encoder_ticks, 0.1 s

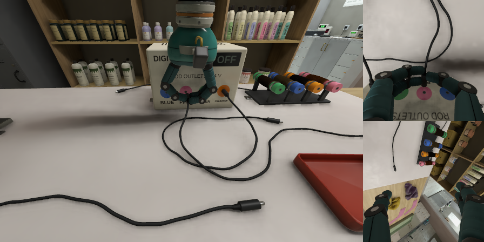R joints 1 125 22 132 -104 58 -139, 452 -339 280, 70 -15 -70, 67 49 56, 126, tips 0 -75 146, 12 74 147, -12 74 147. L joints 83 36 -66 95 74 -94 -4, 474 52 51, 8 4 -100, -23 97 2, 3, tips 0 12 129, 12 -6 130, -12 -8 130. Torso joints 475. Base. Head 11 35. Camera 194 16 194, 80 15 -58, 19 -98 0
2058,3468,2298,3550,860,2706,470,126,0,-75,146,12,74,147,-12,74,147,2987,2456,1302,3124,2889,980,2006,3,0,12,129,12,-6,130,-12,-8,130,475,0,0,2048,2171,2451

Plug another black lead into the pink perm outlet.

2058,3469,2298,3550,860,2706,471,126,0,-75,146,12,74,147,-12,74,147,2986,2456,1302,3118,2888,982,2000,0,0,-2,119,12,5,123,-12,4,123,475,0,0,2048,2170,2451
